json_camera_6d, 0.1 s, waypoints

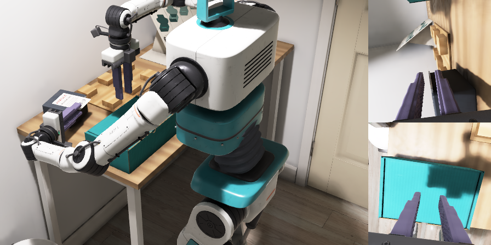R -193 -97 1733, 0 82 57, 55 -47 68, 35. L -370 -44 1874, 37 -48 79, -2 85 53, 21. Base. Camera 1106, 0 -82 -57
{"right": {"position": [-0.193, -0.097, 1.733], "rotation": [-0.833, -0.315, 0.456, 0.554, -0.474, 0.685], "gripper": 0.035}, "left": {"position": [-0.370, -0.044, 1.874], "rotation": [0.929, 0.212, -0.303, -0.021, 0.849, 0.528], "gripper": 0.021}, "base": [0.000, 0.000, 0.000]}

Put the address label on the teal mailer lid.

{"right": {"position": [-0.193, -0.097, 1.733], "rotation": [-0.833, -0.315, 0.456, 0.554, -0.474, 0.685], "gripper": 0.035}, "left": {"position": [-0.368, -0.048, 1.879], "rotation": [0.929, 0.212, -0.303, -0.022, 0.849, 0.528], "gripper": 0.021}, "base": [0.000, 0.000, 0.000]}
